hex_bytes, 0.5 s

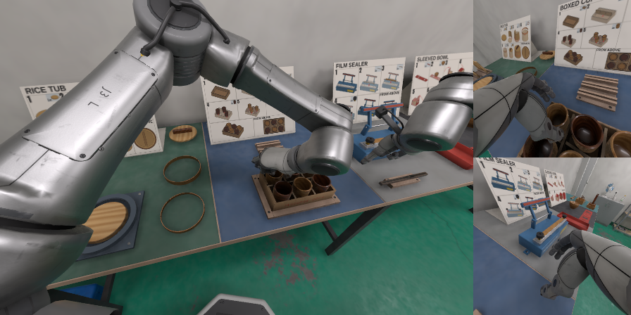R 439 373 399, -14 94 30, 90 -1 44, 67, tips 12 9 134, 26 93 136, 7 92 135, -11 43 71. L 121 407 370, 16 94 31, 88 0 -47, 68, tips 12 -8 134, 26 -92 136, 7 -92 135, -11 -45 67. Base. Head 6 43. Camera 495, 0 69 72, 100 0 0

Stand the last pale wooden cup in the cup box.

8008008008008008005848008008008008008008008008008008008007C55E94028008008005997FE7F18018008008008008008007F7812816800800800800800
